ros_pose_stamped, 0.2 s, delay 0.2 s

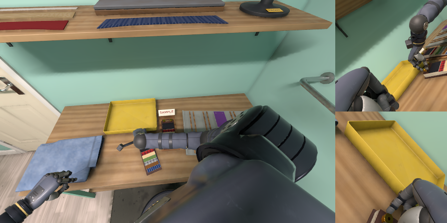R 482 -153 53, 0 0 -100, 94 -33 0, 7, tips 15 31 124, 16 61 126, 6 45 64, -10 42 57, -21 41 52. L 451 176 190, 18 -46 -87, -30 81 -50, 0, tips 21 -44 80, 18 -48 125, 6 -44 75, -10 -40 66, -22 -38 60. Base. Head -42 52. Camera 106 -50 796, 46 -41 -79, -67 -74 0
right_pose: {position: {x: 0.4816, y: -0.1527, z: 0.0525}, orientation: {x: -0.817, y: -0.577, z: -0.001, w: 0.000}}
right_gripper: {position: 0.0069}
right_thumb: {thumb_x: 0.0151, thumb_y: 0.0312, thumb_z: 0.1241}
right_index: {index_x: 0.0157, index_y: 0.0615, index_z: 0.1259}
right_middle: {middle_x: 0.0065, middle_y: 0.0447, middle_z: 0.0644}
right_ring: {ring_x: -0.0099, ring_y: 0.0422, ring_z: 0.0574}
right_little: {little_x: -0.0213, little_y: 0.0413, little_z: 0.0520}
left_pose: {position: {x: 0.4513, y: 0.1763, z: 0.1903}, orientation: {x: -0.173, y: 0.951, z: -0.252, w: 0.048}}
left_gripper: {position: 0.0000}
left_thumb: {thumb_x: 0.0215, thumb_y: -0.0444, thumb_z: 0.0802}
left_index: {index_x: 0.0175, index_y: -0.0479, index_z: 0.1246}
left_middle: {middle_x: 0.0064, middle_y: -0.0438, middle_z: 0.0746}
left_ring: {ring_x: -0.0103, ring_y: -0.0403, ring_z: 0.0660}
left_little: {little_x: -0.0221, little_y: -0.0385, little_z: 0.0601}
base: {forward: 0.0000, left: 0.0000, turn_left: 0.000}
head: {pan: -0.735, tilt: 0.906}

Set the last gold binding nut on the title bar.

right_pose: {position: {x: 0.4814, y: -0.1530, z: 0.0476}, orientation: {x: -0.817, y: -0.577, z: -0.002, w: 0.001}}
right_gripper: {position: 0.0000}
right_thumb: {thumb_x: 0.0151, thumb_y: 0.0343, thumb_z: 0.1231}
right_index: {index_x: 0.0157, index_y: 0.0584, index_z: 0.1249}
right_middle: {middle_x: 0.0064, middle_y: 0.0448, middle_z: 0.0646}
right_ring: {ring_x: -0.0100, ring_y: 0.0425, ring_z: 0.0574}
right_little: {little_x: -0.0209, little_y: 0.0414, little_z: 0.0517}
left_pose: {position: {x: 0.4512, y: 0.1762, z: 0.1903}, orientation: {x: -0.173, y: 0.951, z: -0.252, w: 0.048}}
left_thumb: {thumb_x: 0.0214, thumb_y: -0.0443, thumb_z: 0.0802}
left_index: {index_x: 0.0175, index_y: -0.0480, index_z: 0.1247}
left_middle: {middle_x: 0.0066, middle_y: -0.0437, middle_z: 0.0743}
left_ring: {ring_x: -0.0100, ring_y: -0.0396, ring_z: 0.0667}
left_little: {little_x: -0.0220, little_y: -0.0384, little_z: 0.0601}
base: {forward: -0.0001, left: -0.0001, turn_left: 0.000}
